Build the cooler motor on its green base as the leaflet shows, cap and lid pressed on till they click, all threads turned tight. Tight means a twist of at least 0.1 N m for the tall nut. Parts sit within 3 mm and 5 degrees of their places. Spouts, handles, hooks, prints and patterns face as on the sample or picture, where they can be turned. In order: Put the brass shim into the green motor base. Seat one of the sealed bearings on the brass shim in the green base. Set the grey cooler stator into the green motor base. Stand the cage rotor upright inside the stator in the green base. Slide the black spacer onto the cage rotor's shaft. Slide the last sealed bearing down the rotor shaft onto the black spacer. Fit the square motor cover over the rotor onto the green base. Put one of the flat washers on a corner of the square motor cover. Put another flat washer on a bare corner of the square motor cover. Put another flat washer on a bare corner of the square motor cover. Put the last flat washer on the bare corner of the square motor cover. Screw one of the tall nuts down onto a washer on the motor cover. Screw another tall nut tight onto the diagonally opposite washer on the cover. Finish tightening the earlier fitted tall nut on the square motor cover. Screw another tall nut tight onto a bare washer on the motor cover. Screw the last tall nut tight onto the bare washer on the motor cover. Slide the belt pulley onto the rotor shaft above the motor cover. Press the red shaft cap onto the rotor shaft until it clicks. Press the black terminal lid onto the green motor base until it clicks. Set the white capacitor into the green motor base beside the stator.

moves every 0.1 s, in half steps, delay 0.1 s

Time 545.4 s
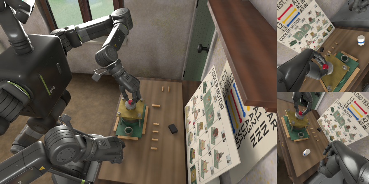C545 R473648318500600500589500546009t517530606i518565608m506543574r490540566l479539559e388606262 L486652386500600500412500547015t515468625i523438626m506438625r490460563l478461557e476598476

Li500502499m500501500
Lt500497499
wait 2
Lt500499500l501500500
Lt500503500i500497500m500498500r500500501l501500501
Lt500506500i500495500m500495500r500500502l500500502
Lt500507500i500494500m500494500l500500502
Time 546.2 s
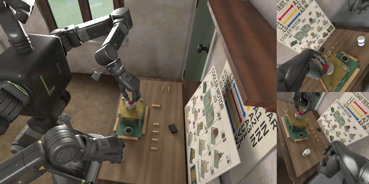C545 R473648318500600500589500546009t517530606i518565608m506543574r490540566l479539559e388606262 L486650386500600500412500547011t515466624i523439625m506439625r490460563l479461557e476597476

Li500496501r500500502l500500502
Lr500500502
L499492504
L499482504
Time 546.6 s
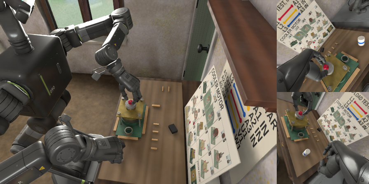C545 R473648318500600500589500546009t517530606i518565608m506543574r490540566l479539559e388606262 L486651386500600500412500547023t515472624i523434625m506434625r490460565l479461559e476597476

L499474502
L499470502
L498476501
L499486502
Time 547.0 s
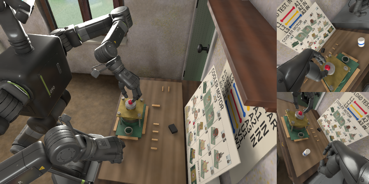C545 R473648318500600500589500546009t517530606i518565608m506543574r490540566l479539559e388606262 L486647386500600500412500547024t515472624i523433626m506433625r490460566l479461560e476595477

hold
hold
hold
Lt500501501i500498500m500501500
Lt500510502i499489502m499508496
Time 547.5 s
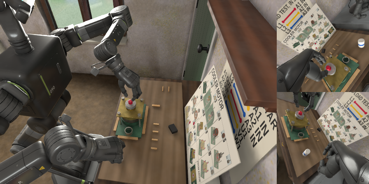C545 R473648318500600500589500546009t517530606i518565608m506543574r490540566l479539559e388606262 L486645386500600500412500547024t515472624i523433626m506433625r490460566l479461560e475594477

Lt500523502i497475502m499521477
Lt500533500i494467499m499522460
Lt500531497i493473496m501514458
Lm501503476
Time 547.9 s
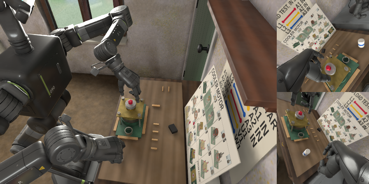C545 R473648318500600500589500546009t517530606i518565608m506543574r490540566l479539559e388606262 L486645386500600500412500547054t515499626i519404627m506456594r490460566l479461560e475594477

Li497494498m500501490
Lm500499495
hold
L501490502499504502500t501495501i500506501
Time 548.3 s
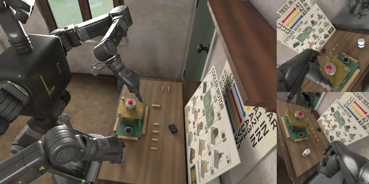C545 R473648318500600500589500546009t517530606i518565608m506543574r490540566l479539559e388606262 L486645386500600500412500547071t515512623i515395624m506457577r490460566l479461560e475594477

L508474500498510501500t501489502i500511502
L529476494498518501500t500487501i500513501
L555500483495526503500t500487500i500513500e502518509
L578526477495530503500t500489500i500512500e507532498
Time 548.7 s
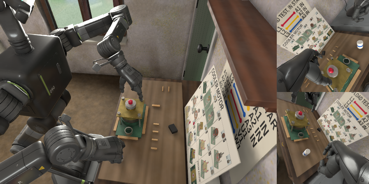C545 R473648318500600500589500546009t517530606i518565608m506543574r490540566l479539559e388606262 L490642385499600499416500554054t515501625i515407625m506456574r490460566l479461560e475594478

L590540472495532503500t500489500i500512500
L592546471495532503500t500493500i500506500
L592548471494530505500t500495500i500505500
L590546472494530505500t500496500
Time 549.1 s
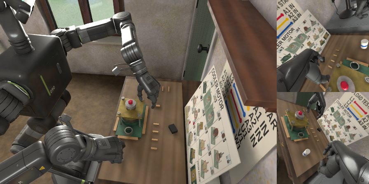C545 R473648318500600500589500546009t517530606i518565608m506543574r490540566l479539559e388606262 L507650379495600497430499571036t515489624i515419625m506456574r490460566l479461560e477602476

L590546472495530503500
L590548470495530503500t499500500i500502500
L590552470495530503500t500499500i500503500m500500498r500500498l500500499
L576556474495530503500i500501500m501500500r499500500l501500500
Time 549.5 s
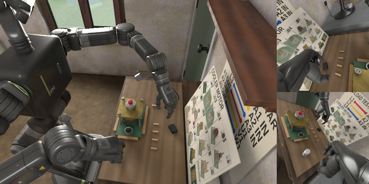C545 R473648318500600500589500546009t517530606i518565608m506543574r490540566l479539559e388606262 L525659373491600495445499584033t515487625i515422625m506456574r490460566l479461560e480612467

L555558483497528503500i500499500l501500500
L532556491497522503500t500499500m500500501r500500501
L516550496498518501500
L506536500498512501500
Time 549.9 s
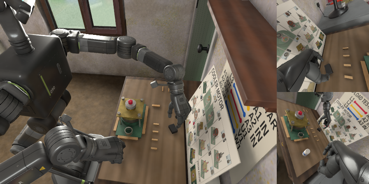C545 R473649318500600500589500546009t517530606i518565608m506543574r490540566l479539559e388606262 L535670369488599495460499592032t515486624i515422625m507456574r490460566l479461560e480622451

L500518500
L499504502500502500500
L498500501
L499500502
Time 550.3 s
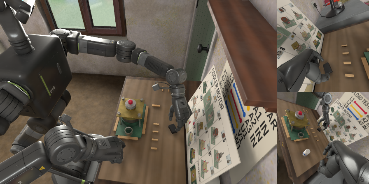C545 R473648318500600500589500546009t517530606i518565608m506543574r490540566l479539559e388606262 L536675369487599495465500594032t515485624i515421625m506456574r490460566l479461560e479625447

hold
hold
hold
L498510501
L498524499e495506494
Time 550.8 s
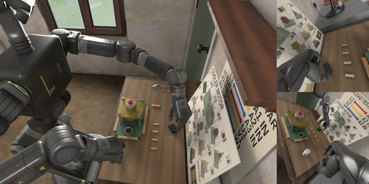C545 R473648318500600500589500546009t517530606i518565608m506543574r490540566l479539559e388606262 L536675369487599495465500594032t515485624i515421625m506456574r490460566l479461560e479625446

L498534499
L498528501
L498518501
hold
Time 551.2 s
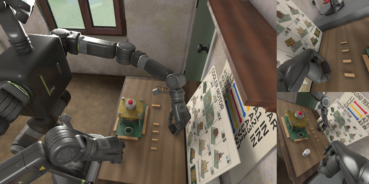C545 R473649318500600500589500546009t517530606i518565608m506543574r490540566l479539559e388606262 L536682368486599495465500594032t515485624i515421625m506456574r490460566l479461560e479627445

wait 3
Lt500497500i500503500
Lt500495500i500505500
Lt500495500
Lt500495500i500505500
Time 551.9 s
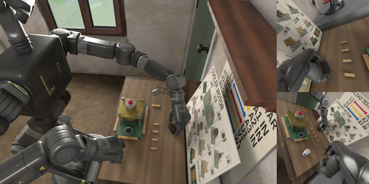C545 R473648318500600500589500546009t517530606i518565608m506543574r490540566l479539559e388606262 L536682368487599495465500594028t515483625i515424625m506456574r490460566l479461560e479628445

Lt500496500i500505500
Lt500500499i500501500
Lt501485497i501515497m500500499r500500499l500500499
Lt503469491i504529490m500500497r500500497l500500497
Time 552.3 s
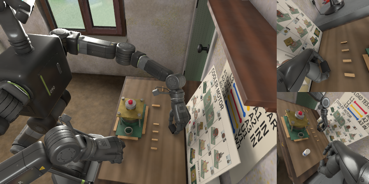C545 R473648318500600500589500546009t517530606i518565608m506543574r490540566l479539559e388606262 L536682368487599495465500594024t515481624i515427626m506456574r490460566l479461560e479628445

Lt504459484i506539483
Lm500500497r500500497
Lt504459483i505540482m500500497r500500497l501500498
L498492501m500500497l501499498
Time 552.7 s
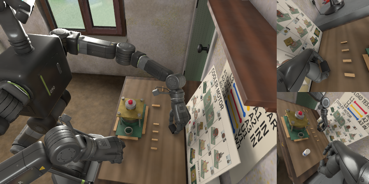C545 R473648318500600500589500546009t517530606i518565608m506543574r490540566l479539559e388606262 L536682368487599495465500594020t515478624i515429625m506456571r490460563l479461557e479628445

L498484501m500500497r500500497l501499498
L497472503t505460484i505540482m500500497r500500497l500500498
L497466503
L498474501m500500497r500499497l500500498
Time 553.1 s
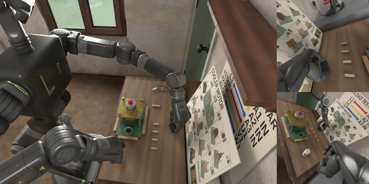C545 R473648318500600500589500546009t517530606i518565608m506543574r490540566l479539559e388606262 L536679368487599495465500594020t514477624i516428625m506456567r491460559l479460554e479627446

hold
L499496502
Lt506460483m500499498r499499499l500499499
hold
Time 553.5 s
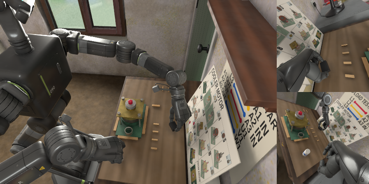C545 R473648318500600500589500546009t517530606i518565608m506543574r490540566l479539559e388606262 L536677368487599495465500594020t514478624i515428625m506456564r491459557l479460552e479625446

L496484505500498500500
L494460507r500499499l500499499
L483440516500488500500
L464434531500476500500e506456585
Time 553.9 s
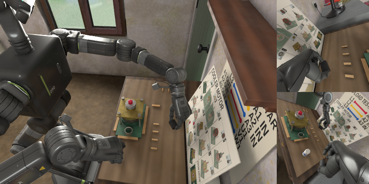C545 R473649318500600500589500546009t517530606i518565608m506543574r490540566l479539559e388606262 L536673369487599495464500593021t515477624i515428625m506455563r490458556l478459552e480624448

L447440545500466500500e499452610
L439454553498462499500
L435466550498460499500
L435470550499460502500
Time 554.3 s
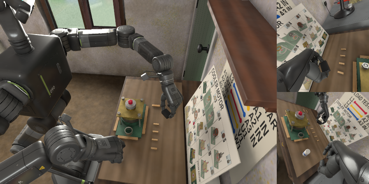C545 R473648318500600500589500546009t517530606i518565608m506543574r490540566l479539559e388606262 L526662377489599492443500582021t515477624i515428625m506455563r490458556l478458551e480615467

L436470546499460502500
L438470548499460502500
L437470550499460502500
L437470550499460502500e478466546
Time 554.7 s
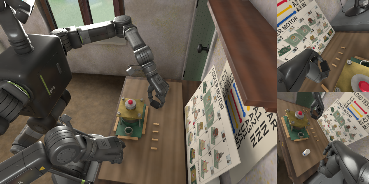C545 R473649318500600500589500546009t517530606i518565608m506543574r490540566l479539559e388606262 L514656387492599489423501564021t515477624i515428625m506455563r490458556l478458551e476609482

L437470552499458502500
L437470550500458500500
L437474550501458502500
L437478550501460502500
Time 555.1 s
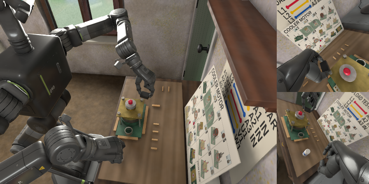C545 R473648318500600500589500546009t517530606i518565608m506543574r490540566l479539559e388605262 L502651396496599487408501539021t515477624i515428625m506455563r490458556l478458551e471603491

L442502548501462502500
L448540543500466500500
L462578530501474502500e503534503
L478602517501486502500e507548496
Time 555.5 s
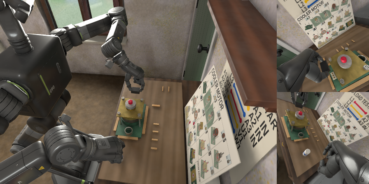C545 R473648318500600500589500546009t517530606i518565608m506543574r490540566l479539559e388605262 L491654405499599486401501515021t515477624i515428625m506455563r490458556l478458551e469602495

L494600507e507548496
L497578503500500500500
L499550502
L499524502
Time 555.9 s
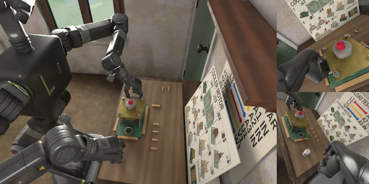C545 R473648318500600500589500546009t517530606i518565608m506543574r490540566l479539559e388606262 L489672407498599486401500511021t515477624i515428625m506455563r490458556l478458551e470611495

L499510502
hold
hold
L500500500
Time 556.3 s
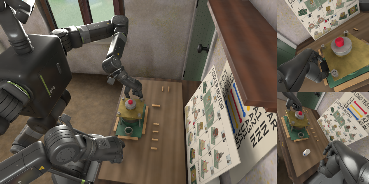C545 R473648318500600500589500546009t517530606i518565608m506543574r490540566l479539559e388606262 L489674407498599486401500511021t515477624i515428625m506455563r490458556l478458551e470614495

hold
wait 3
L498508501
L496516501
L496520501
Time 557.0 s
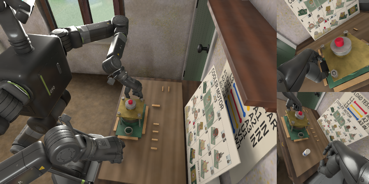C545 R473648318500600500589500546009t517530606i518565608m506543574r490540566l479539559e388606262 L489675406498599486401500511021t515477624i515428625m506455563r490458556l478458551e470614494

L499514502
L499514502
L499512502
L499510502
